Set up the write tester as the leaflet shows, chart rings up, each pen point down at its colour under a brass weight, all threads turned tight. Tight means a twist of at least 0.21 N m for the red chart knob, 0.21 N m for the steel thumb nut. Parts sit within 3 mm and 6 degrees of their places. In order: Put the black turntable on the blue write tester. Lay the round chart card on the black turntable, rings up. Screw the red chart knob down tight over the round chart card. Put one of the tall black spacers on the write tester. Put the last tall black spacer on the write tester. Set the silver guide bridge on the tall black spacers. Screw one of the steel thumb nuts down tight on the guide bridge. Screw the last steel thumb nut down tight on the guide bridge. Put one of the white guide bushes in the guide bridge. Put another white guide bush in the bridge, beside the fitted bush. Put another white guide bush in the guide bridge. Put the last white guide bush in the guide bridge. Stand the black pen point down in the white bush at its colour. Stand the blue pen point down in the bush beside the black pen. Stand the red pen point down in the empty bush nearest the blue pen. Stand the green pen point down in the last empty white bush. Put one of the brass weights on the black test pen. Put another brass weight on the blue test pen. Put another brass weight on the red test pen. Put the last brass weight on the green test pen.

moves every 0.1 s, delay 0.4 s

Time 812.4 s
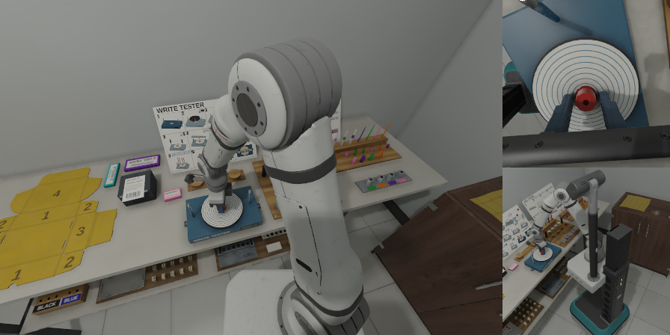C547 R469661348501600499499501600038e505529304

R514481516500498500500
R525485529500495500500
R534492540500493500500
R538496544500493500500
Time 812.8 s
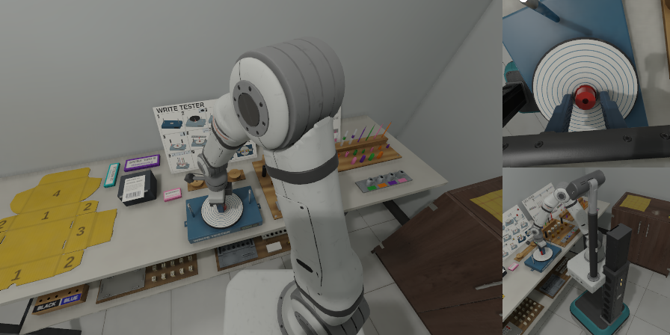C547 R470658349500600499499501600038e507527302

R540499545500493499500
R539499547500493499500
R539499547500493500500
R539499546500493500500
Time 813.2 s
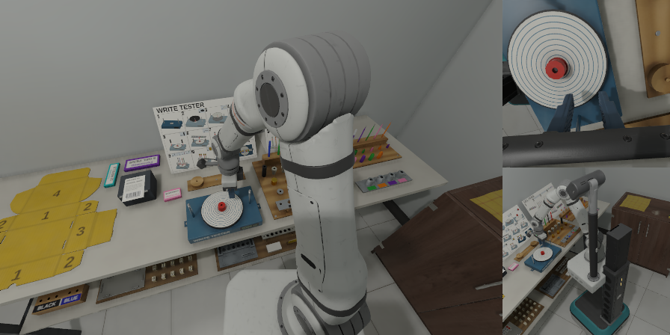C547 R482654364500600499491501600034e513528307

R538499544500493500500
R535499540501493499500
R527500531501495499500
R518500520501497499500
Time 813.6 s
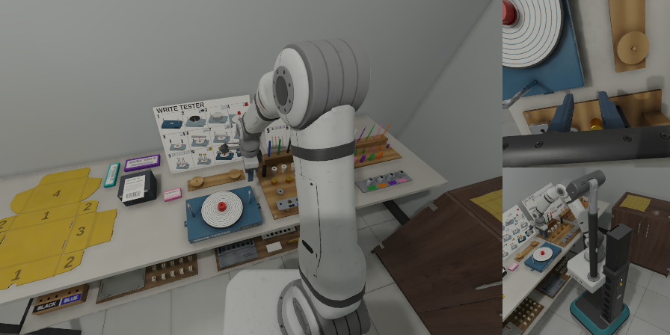C547 R499653383500600498481502598034e519532317

R508499510
R503499503500499500500
hold
R500500500
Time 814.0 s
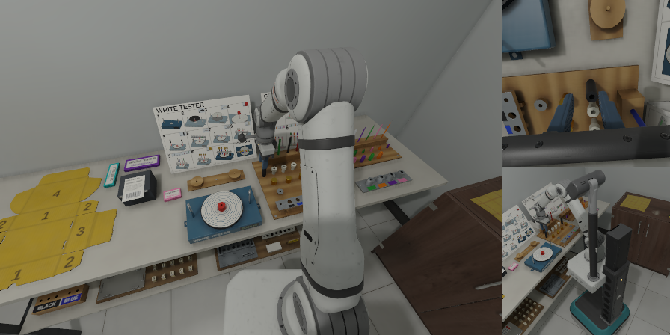C547 R510653397500600499473501596034e523536325

R499501500
R499507500
R500515500501501500500
R500520500
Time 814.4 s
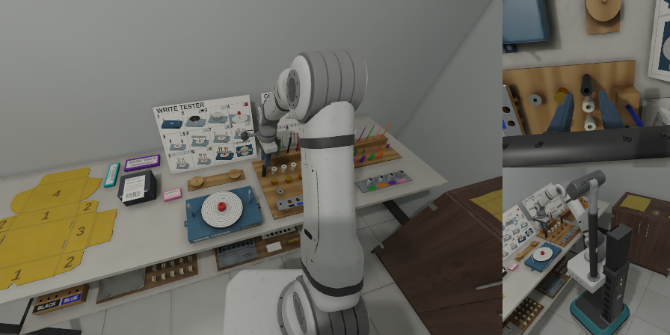C547 R511653398500600499473501596034e524537326

R499521500
R499519500
R500516500
R500509500
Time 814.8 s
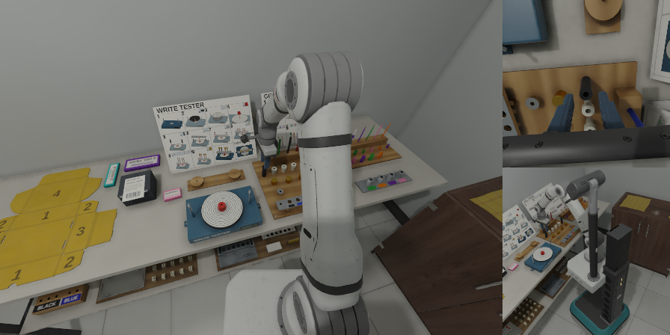C547 R511659398500600499473501596034e523538328

hold
hold
R500500500500500500481
hold
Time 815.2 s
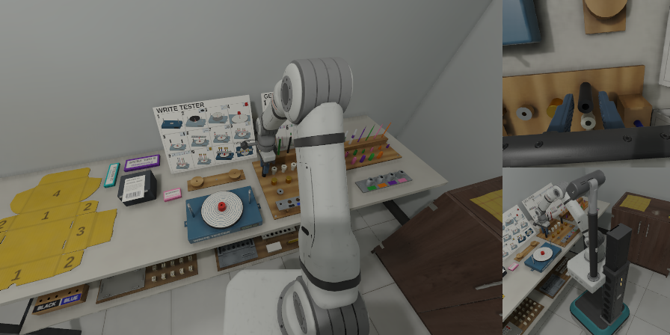C547 R511665398500600499473501596034e523541331

hold
hold
hold
R501499500500500500493
hold
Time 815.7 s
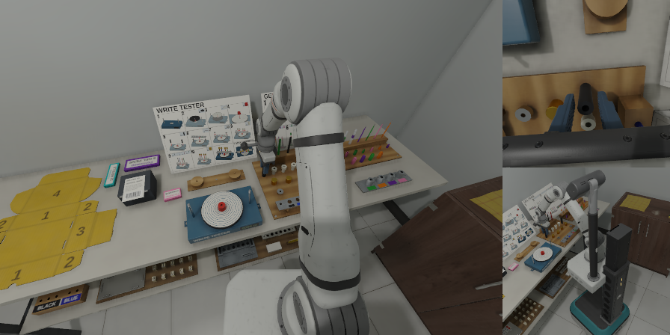C547 R511665398500600499473501596022e523541331

hold
R500500500
hold
hold
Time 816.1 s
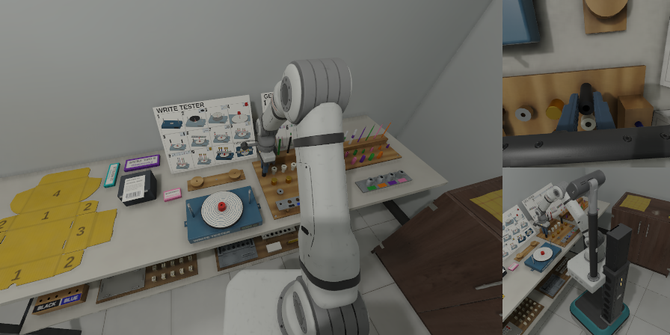C547 R511665398500600499473501596019e523541331

R499490499
R498480498
R492469492
R484465486
R472470475
R462478466
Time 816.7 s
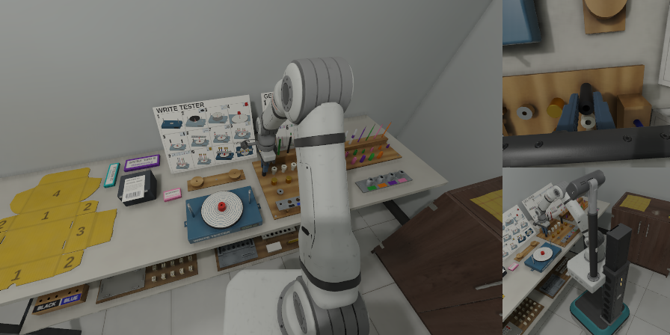C547 R510661397500600499473501596019e523539329

R456483461
R454484461
R454485460
R454486460
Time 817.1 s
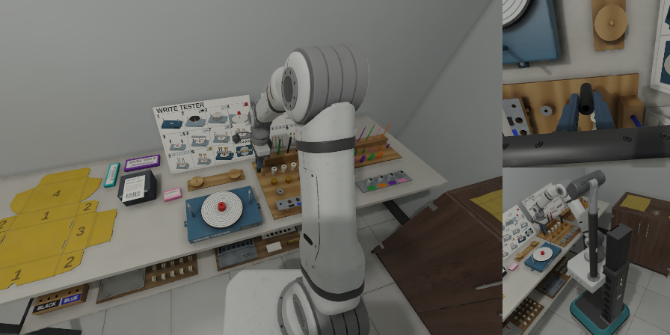C547 R500649388500600500473500596019e520532318

R455486460
R455485460
R454485460
R454485461
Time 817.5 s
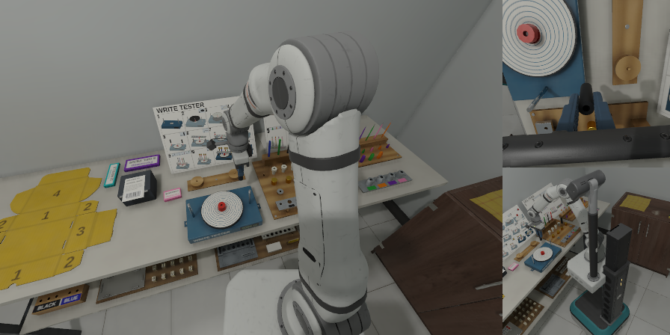C547 R481643371501600500473500596019e514527305

R456486462
R459487465
R468489473
R478493482
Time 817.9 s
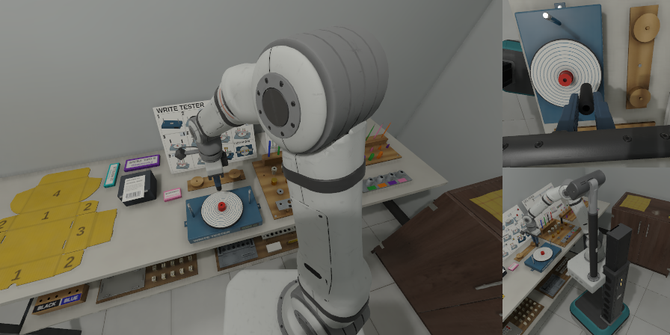C547 R462637355501600500473501596019e510524296

R489497491
R496499497
hold
hold
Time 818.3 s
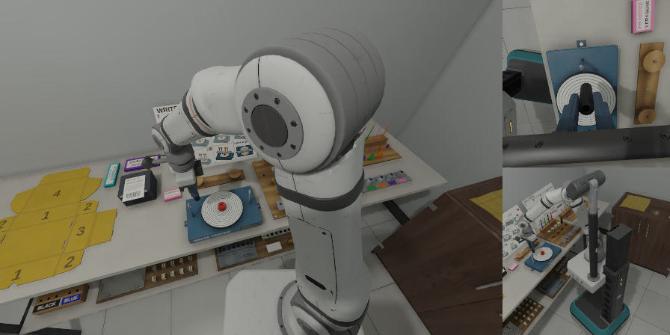C547 R448632343501600500473501596019e507524291

hold
hold
hold
R492501499499500500500
R485503497497500499500
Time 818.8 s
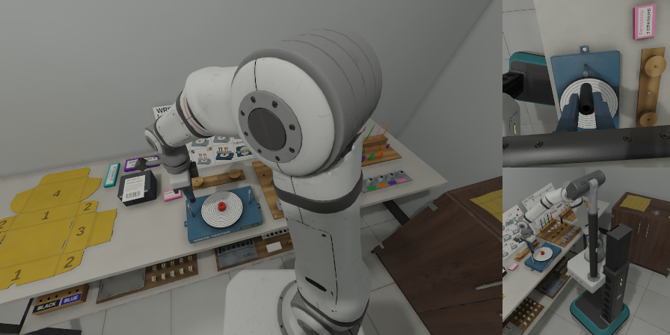C547 R447632342501600499473501596019e507524290

R486508498496500499500
R493511500497500499500
R499512501498500500500
R499511501
R500512500
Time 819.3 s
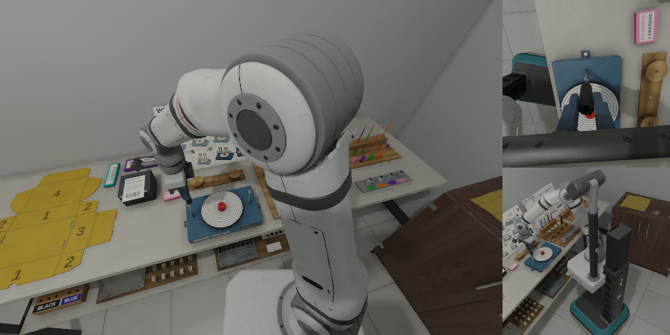C547 R443634341502600496473504596019e503525293

R500510501
R500506501
hold
hold
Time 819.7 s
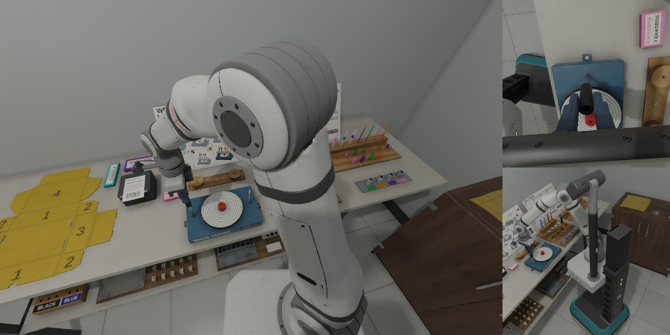C547 R442639342502600494474506596019e501527295

hold
R500506500503500501500
R500511499505500501500
R500518499504500501500
R500522499502500501500
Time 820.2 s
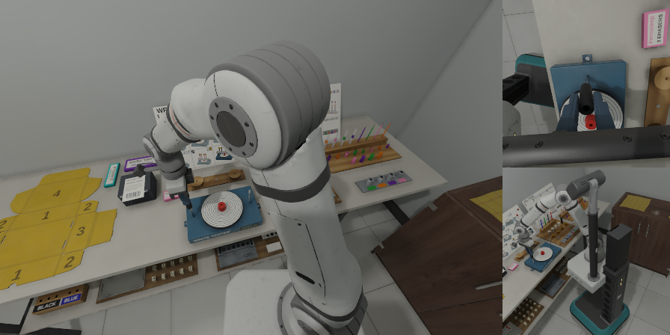C547 R442640342502600494474507596019e500528296

R500526500
R500526500501500500500
R500522500
R499516500
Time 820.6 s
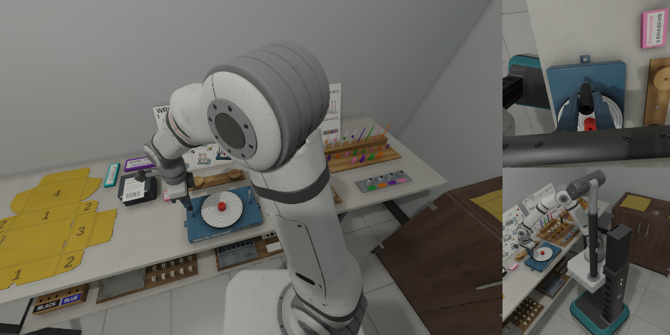C547 R442646341501600498474502596019e498528297

R500508500
hold
hold
hold
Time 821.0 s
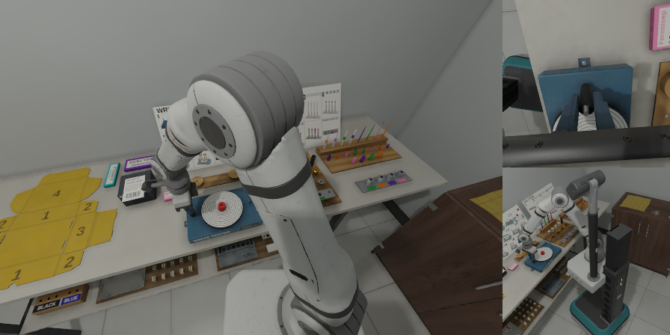C547 R443656341501600500474501596019e494531300

R500500500500500500515
hold
hold
hold
hold
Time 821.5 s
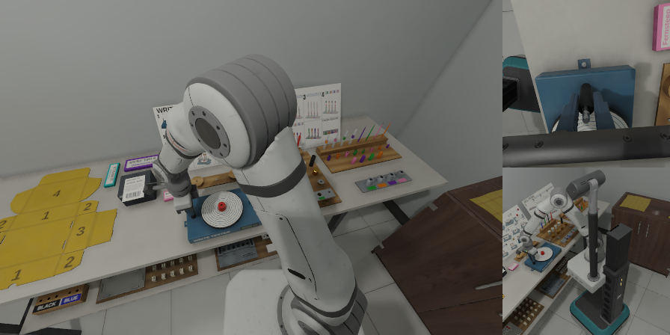C547 R443657341501600500474501596019e494532300

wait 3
R500489500
R501476500
R504463502
R511459506
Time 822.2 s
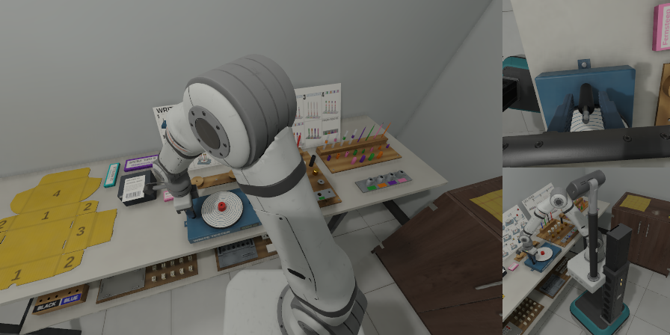C547 R443657341501600500474501596034e494532300

R527470516
R544487525
R554501531
R557505533
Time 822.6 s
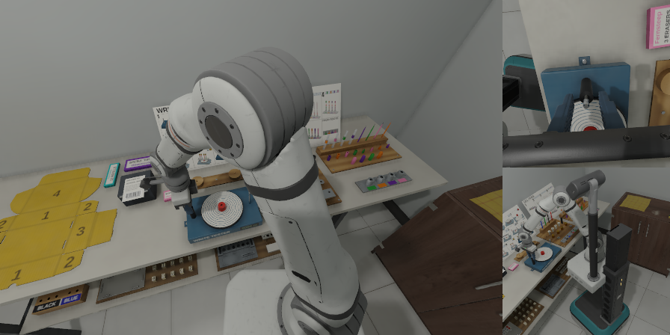C547 R444646342500600500474500596034e501527295

R558507533
R558507533
R558507534
R558507533
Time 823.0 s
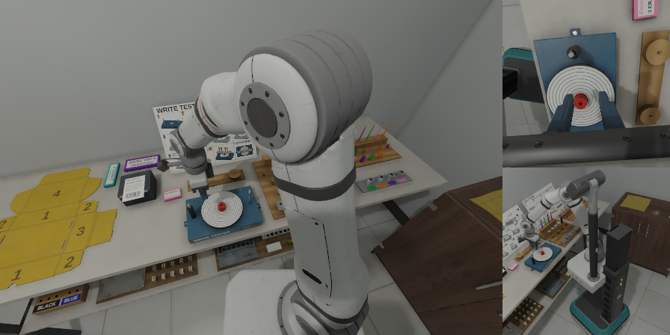C547 R462641352500600499474501596034e511524297

R559507533
R559507534
R558507535
R558507534
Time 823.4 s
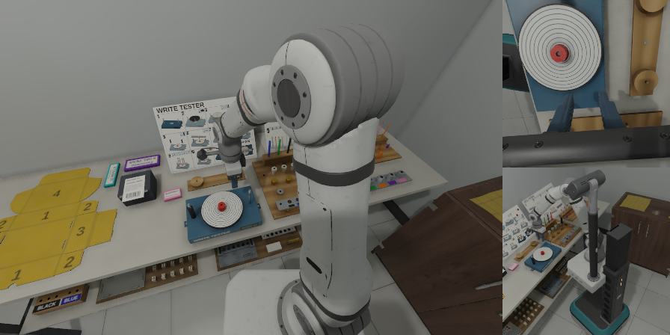C547 R486644366500600499474501596034e518525303

R558507534
R559507534
R559507534
R559507534
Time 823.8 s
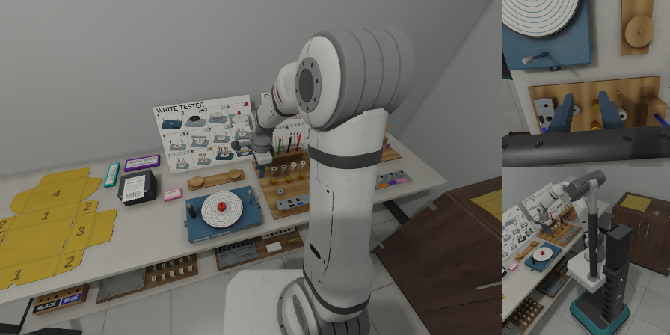C547 R510647380499600499474501596034e526528311

R558507534
R558507534
R556506534
R553506531
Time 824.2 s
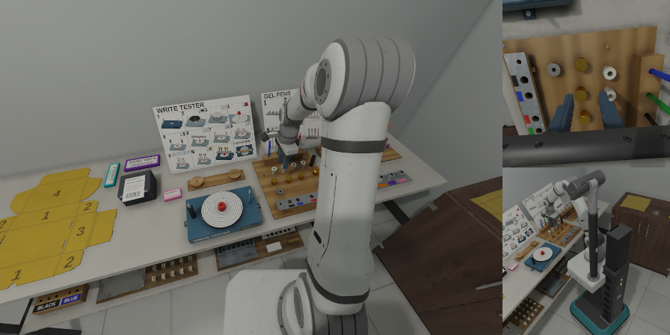C547 R535649394499600499474501596034e536533322

R542505524
R529503516
R514501508
hold
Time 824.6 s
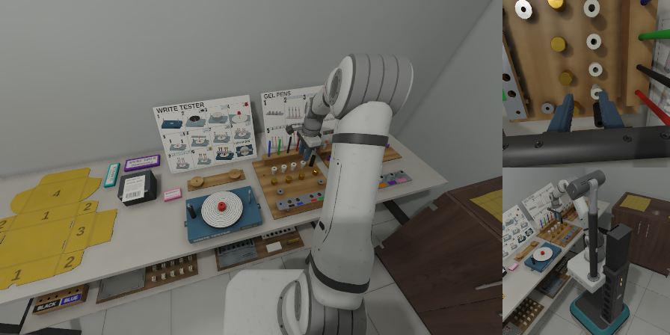C547 R558652408499600499474501596034e547542332

hold
R500500500499500500500
hold
R500500500500500500500
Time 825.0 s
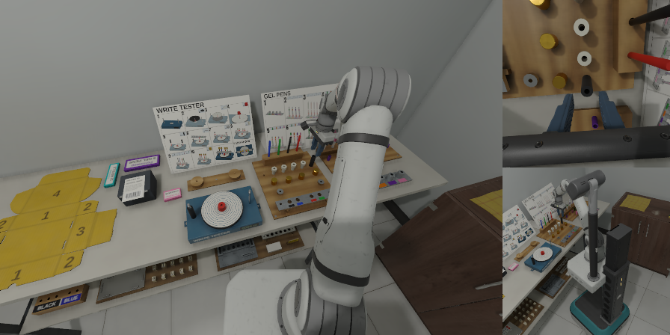C547 R569653414499600499473500596034e550546336

hold
hold
R499508500
R499516500
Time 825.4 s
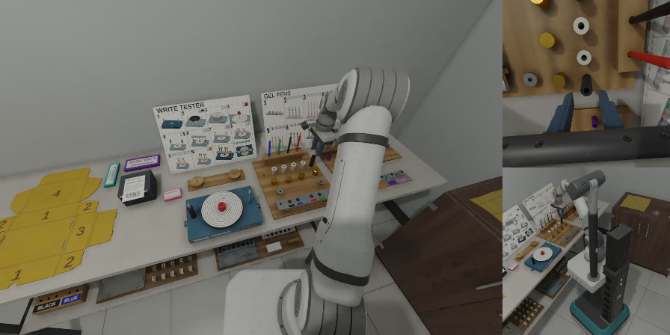C547 R569653414499600499473501596034e551546336

R499520500
R500520501
R500519500
R500516500
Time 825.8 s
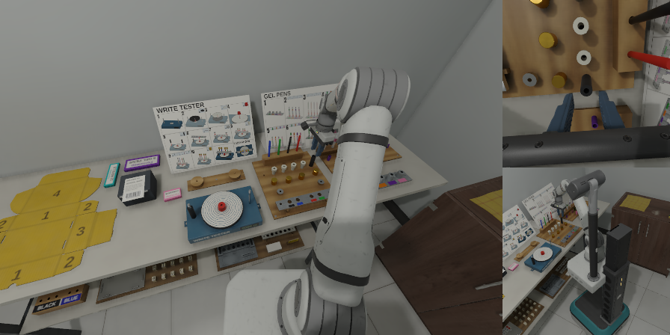C547 R569655414499600499473501596034e551547337

R500509499
R500503500
hold
R500499500500500500481
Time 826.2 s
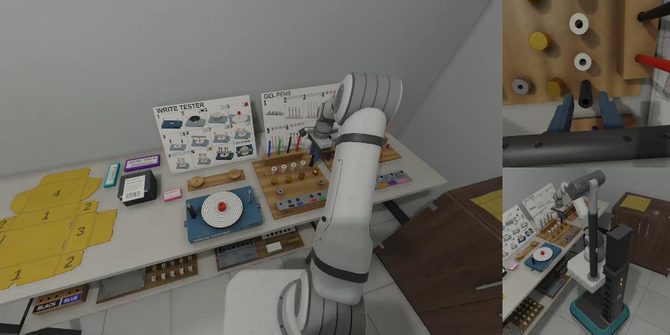C547 R569664414499600499473501596034e551551340

hold
hold
hold
hold
R500500500500500500492
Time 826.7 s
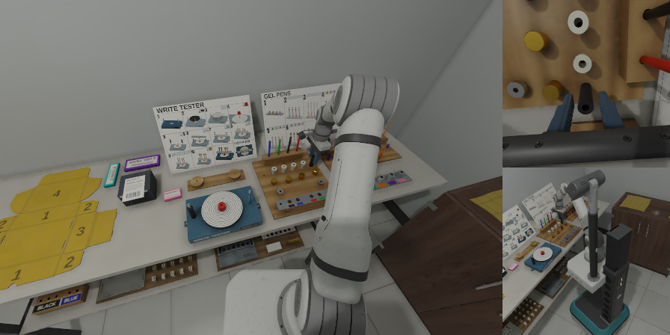C547 R569665414499600499473501596034e551551340

hold
hold
R499490499500500500504
R497480497
R487469488
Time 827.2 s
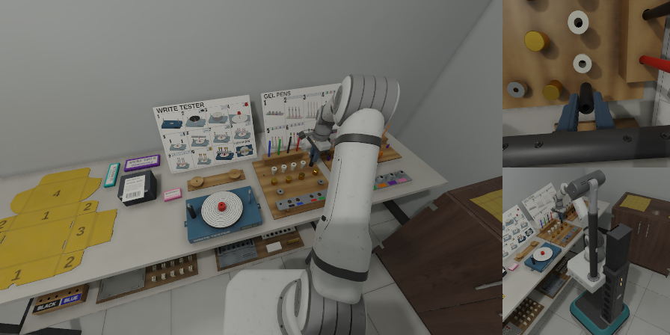C547 R569665414499600499473501596019e551551340

R474465478
R462469469
R456479463500500500500
R453485461
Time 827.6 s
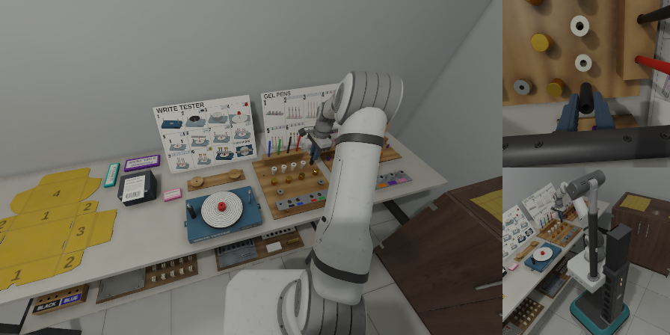C547 R566658412499600499474501596019e549547336

R452485461
R452485461
R452486461
R452486461
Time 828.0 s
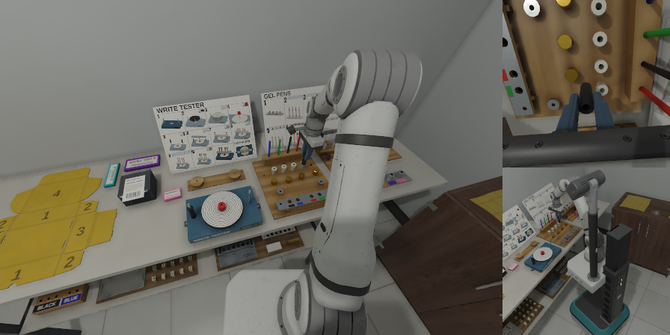C547 R549648398500600500473500596019e540534322

R452485460
R453485460
R453485461
R454486462
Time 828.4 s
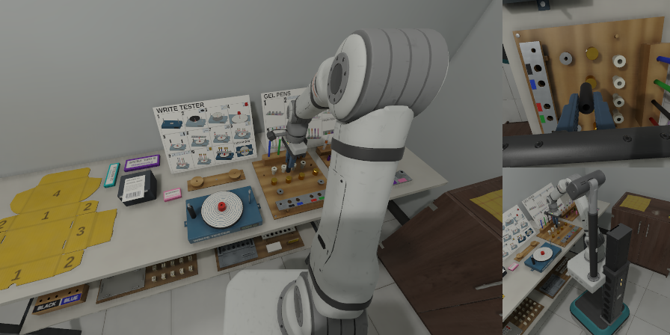C547 R529642381500600500473500596019e532526307

R457487465
R467490473
R477493482
R488496491
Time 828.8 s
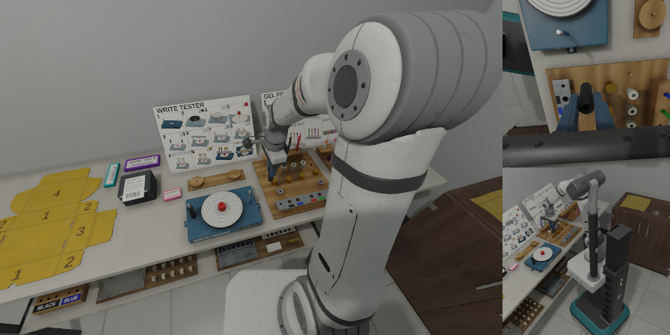C547 R510635365500600500474501596019e528521292

hold
hold
hold
hold
